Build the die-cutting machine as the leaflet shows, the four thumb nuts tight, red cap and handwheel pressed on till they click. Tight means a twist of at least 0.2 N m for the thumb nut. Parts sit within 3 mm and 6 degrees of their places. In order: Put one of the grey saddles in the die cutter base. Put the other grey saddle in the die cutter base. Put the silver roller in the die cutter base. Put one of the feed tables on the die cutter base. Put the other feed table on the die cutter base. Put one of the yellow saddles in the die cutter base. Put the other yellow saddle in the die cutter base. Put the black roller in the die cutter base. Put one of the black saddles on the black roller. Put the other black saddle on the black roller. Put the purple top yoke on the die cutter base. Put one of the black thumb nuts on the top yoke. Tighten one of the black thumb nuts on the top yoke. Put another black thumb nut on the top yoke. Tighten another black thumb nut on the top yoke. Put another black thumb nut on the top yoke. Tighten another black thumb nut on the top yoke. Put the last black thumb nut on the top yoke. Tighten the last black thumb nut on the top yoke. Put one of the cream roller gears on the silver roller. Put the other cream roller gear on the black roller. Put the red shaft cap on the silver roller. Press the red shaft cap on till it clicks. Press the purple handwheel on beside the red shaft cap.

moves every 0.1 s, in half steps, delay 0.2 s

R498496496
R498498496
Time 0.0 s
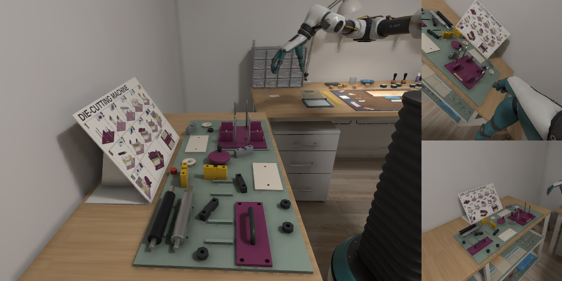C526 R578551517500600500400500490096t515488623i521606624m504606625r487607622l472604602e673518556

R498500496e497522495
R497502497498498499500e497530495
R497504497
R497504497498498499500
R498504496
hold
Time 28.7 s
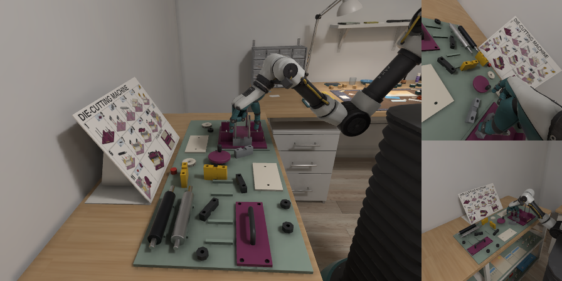C526 R524586446494600508406497467051t515502625i515592626m506544574r490540566l478539560e615581446

R504528495516488503500
R504516495509492502500
R503506497504496501500
hold
hold
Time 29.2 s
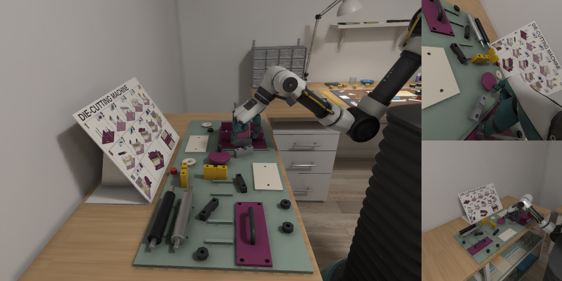C526 R524593446491598519410500457051t515502625i515592626m506544574r490540566l478539560e618583442

R501496498
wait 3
R501502498
R503512497
R503524497
R503532497
R504534498
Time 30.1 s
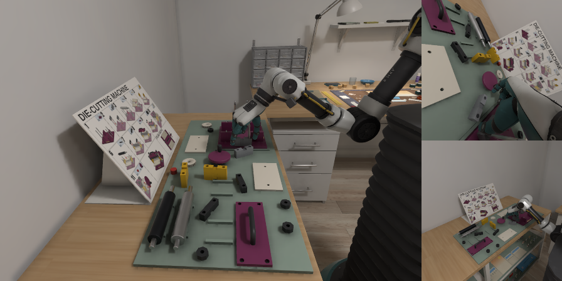C526 R524595445491598519409500458051t515502625i515592626m506544574r490540566l478539560e619583442

R504528498
R501516498
R501508498
hold
hold
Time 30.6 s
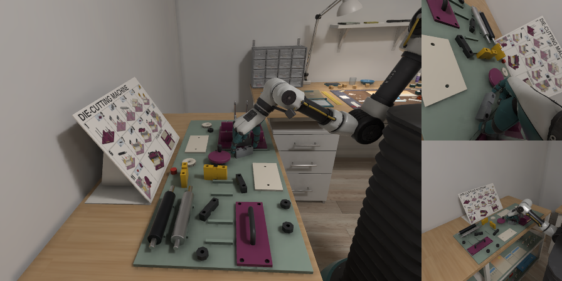C526 R524603445491598519409500458051t515502625i515592626m506544574r490540566l478539560e622585442

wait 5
Rt500504500i500497500
hold
Ri500497500
Rt500504500i500497500
Ri500497500
Rt500500499i500500499
Rt500510500i500489500m500500498r500500499l500500499
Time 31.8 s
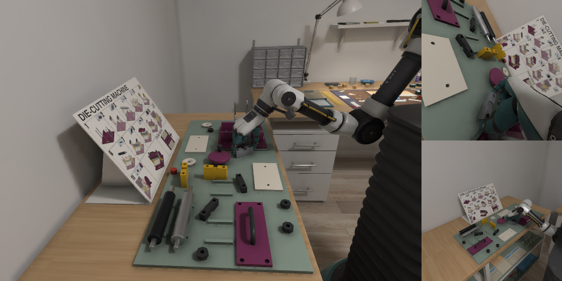C526 R524603445491598519409500458045t515506625i515588626m506544574r490540566l478539560e622585442

Rt501522499i501478499m500500497r500500497l501500497
Rt501530497i502471497m500500497
Rm500500497r500500497l501501497
R501492498t502530495i503470495m500500497r500500497l501501497
R501482498m500500497r500500497
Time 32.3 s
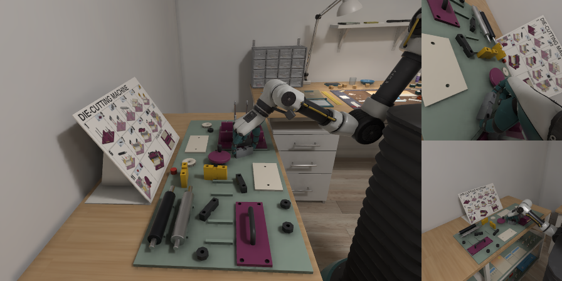C526 R524603445491598519409500458042t515508625i515586625m506544571r490540563l479539557e622585442

R499470494500494500500m500500497r500500497l500500498
R499462489500486500500
R495464478500478500500m500500497r500501497l500500498
R488472464500472500500
R484484453500466500500m500500497l500501498
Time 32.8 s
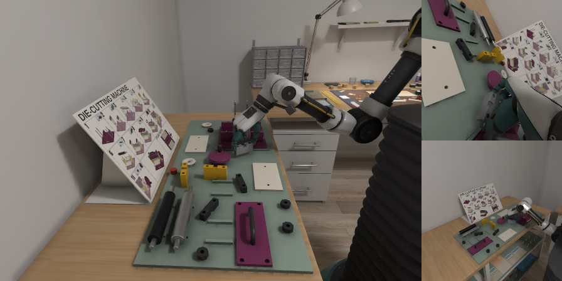C526 R523598444490598518413500452042t515508624i515586625m506544567r490540559l479540554e618583442

R481492447500464500500
R481498447499464502500m500501498r499501499l500501499
R483502451499466502500
R487508462500470500500
R493514477500478500500r500502499l500501500
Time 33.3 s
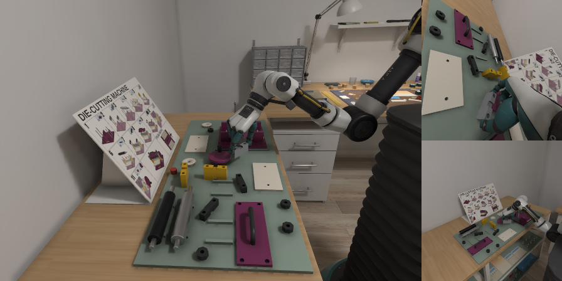C526 R518596432484598514432500427043t515508624i515586625m506545563r490541557l478541551e611579437

R499518489500488500500
R501514496499494502500
R503506497
hold
R501498498
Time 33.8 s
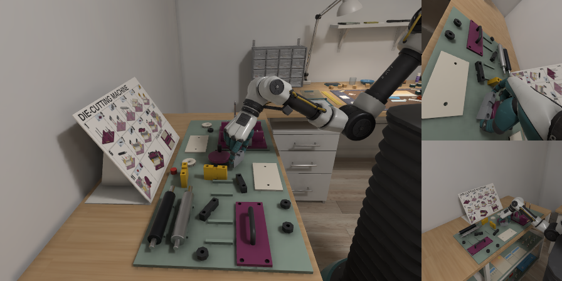C526 R516600427482598512443500418043t515508624i515586625m506545562r490543556l478542551e610578437

hold
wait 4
R503500497
R503504497
R504508498
R503510500502502501500
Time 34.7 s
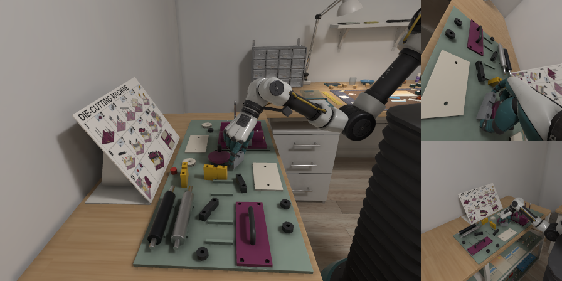C526 R516601427482598512443499418043t515508624i515586625m506545562r490543556l478542551e610579437

R503508500
R503504497
R501498498500500500500
hold
Rt503531496i502471496
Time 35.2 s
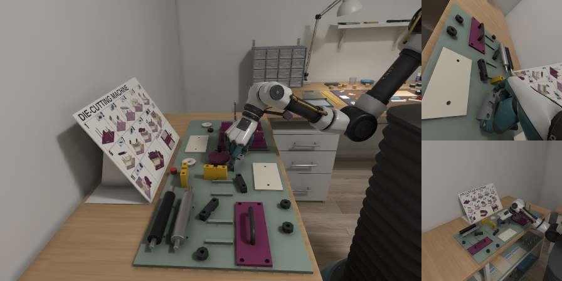C526 R516603427482598512442500418043t515507624i515586625m506545562r490543556l478542551e611579436

hold
Rt502523498i501478498
Rt500508500i500492500
Rt500499500i501501500
Rt500497500i501503500
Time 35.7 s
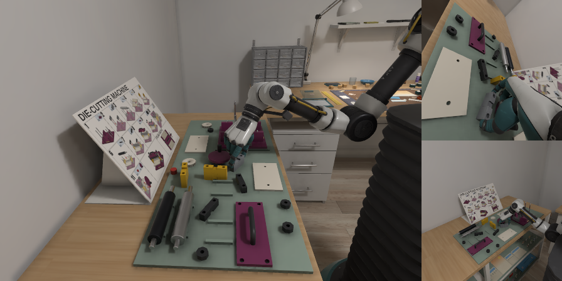C526 R516603427482598512442500418043t515507624i515586625m506545562r490543556l478542551e611579437

Rt500496500i500505500
Rt500495500i500506500m500499505r500498503l501498503
Rt500497500i500503500m500499506l500499503
Rt500499500m500500506r500498507l500498505
Rm500500506r500500504l500499503
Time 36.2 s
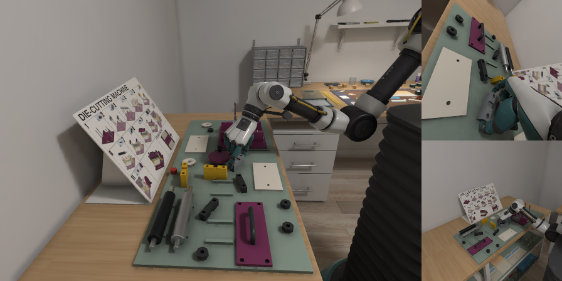C526 R516603427482598512442500418052t515501624i515593625m506544565r490542558l478541553e611579437

Rm500500505r500500503
Rm500500504r500500502l501500502
Rm500500502r500500502
Rr500500502
Rr500500502l500500502
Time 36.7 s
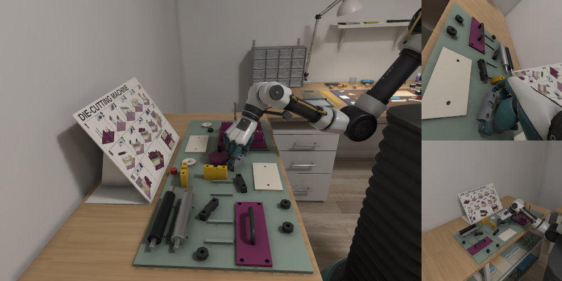C526 R516603427482598512442500418052t515501624i516593625m506544574r490541564l479540558e611579437

R501492498
R501484498r500499501
R501470498
R503464497
R504468498
R504476498
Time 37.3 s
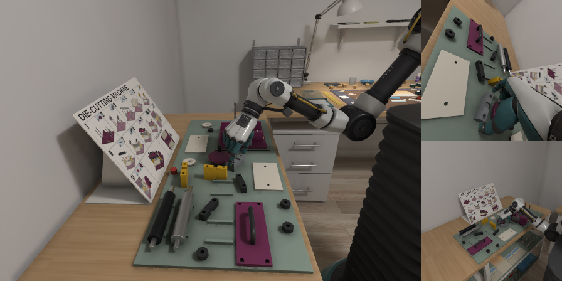C526 R516599427482598512442500418052t515501624i516593625m506544574r490540566l478539560e610578436

R501486498
hold
hold
hold
R501490498498500496500t500497500i499503500
R500482500495500491500
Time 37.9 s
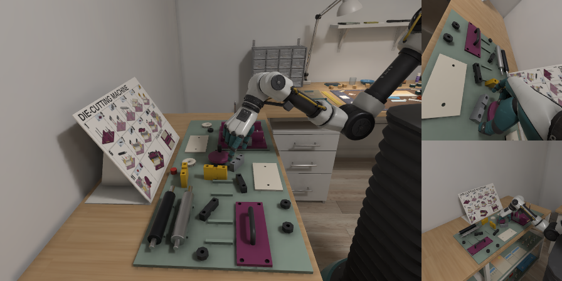C526 R516596427482598512442500418052t515501624i516593625m506544574r490540566l478539560e609578436

R499472502490500484500i500502500
R499464502483500479500t500499500
R496460502480498474500
R496466502480498471500
R495484503478500470500
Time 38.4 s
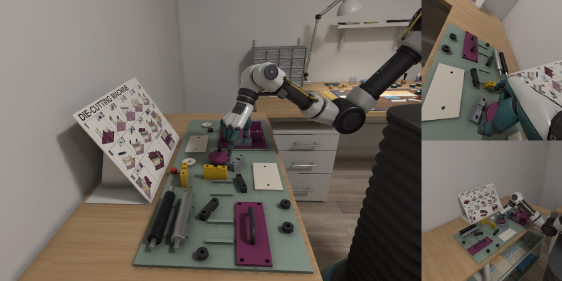C526 R516589427498600501443500418057t515498624i515596625m506544574r490540566l478539560e601572442

R495506503478500470500
R497524503481500472500
R499532502483500476500
R500526500487500482500
R500514500490500490500
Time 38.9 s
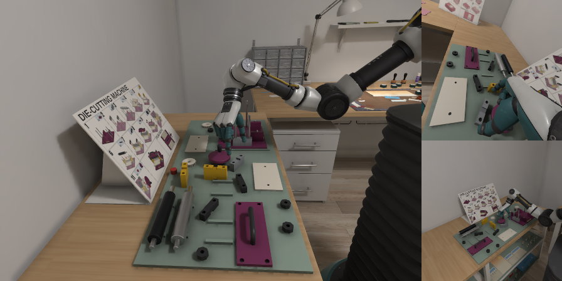C526 R515592428525595484443501418057t515498624i515596625m506544574r490540566l478539560e592563448

hold
R504498498500500500500
hold
hold
hold
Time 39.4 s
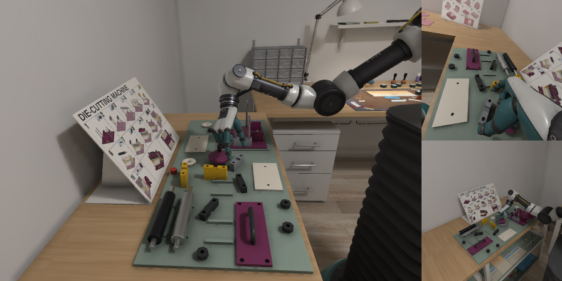C526 R516594428530593480443500418057t515498624i515596625m506544574r490540566l478539560e591561449

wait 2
R501504498
R501512498
R501524498
R503534500
R504534498
R504526498
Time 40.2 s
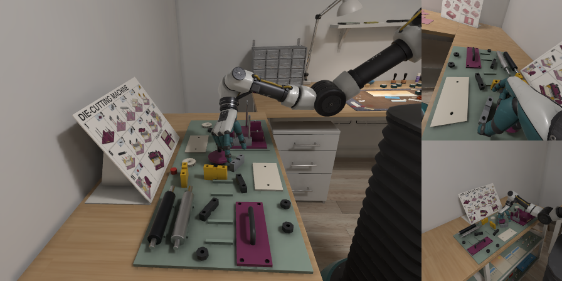C526 R515599428530593480443500418057t515498624i515596625m506544574r490540566l478539560e591561449

R501514498
R501506498
R501500498
hold
hold
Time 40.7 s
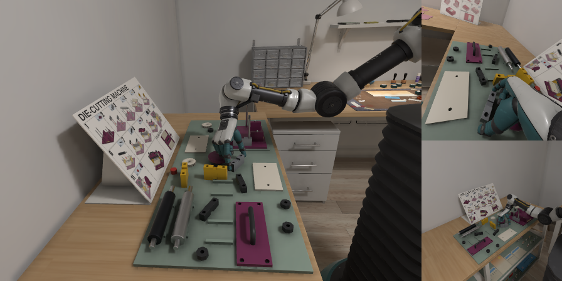C526 R515604428529593480443500418057t515498624i515596625m506544574r490540566l478539560e591562448

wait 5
Rt500505500i500495500
hold
Rt500505500i500495500
Rt500505500i500495500
Rt500505500i500495500
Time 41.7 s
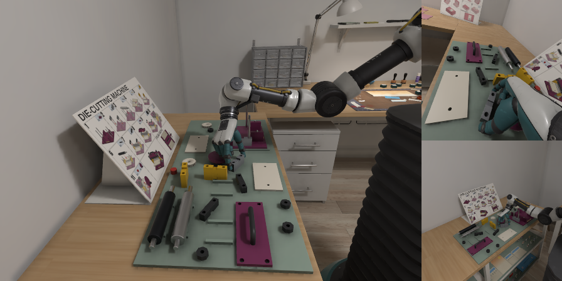C526 R515605428529593480443500418046t515505624i515588625m506544574r490540566l478539560e591562448

Rt500505500i500495500
Rt500505500i500495500
Rt501516500i501484500m500500498r500501498l501500498
Rt502527497i502473497m500500497r500500497
Rt502530496i502471496m500500497r500500497l501500497
Rt501531495i502470495m500500497r500500497
R503486500500502500500t501530496m500500497r500500497l500500498
R503472503m500500497r500500497l500500498
R504452514500506500500m500500497r500500497l500500498
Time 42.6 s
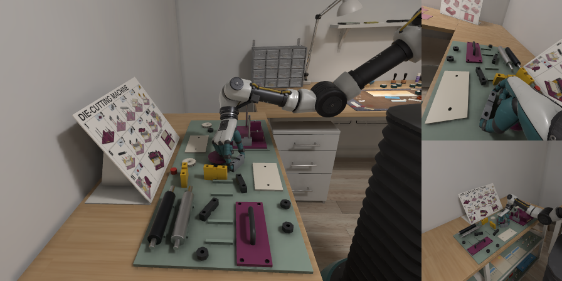C526 R515604428529593480443500418042t515508624i515586625m506544570r490540562l479540556e591562448

R507434526500510500500
R510418542500514500500m500500497r500501497l500501498
R511408550500518500500
R512406556500520500500m500500497l500501498
R513406557500522500500
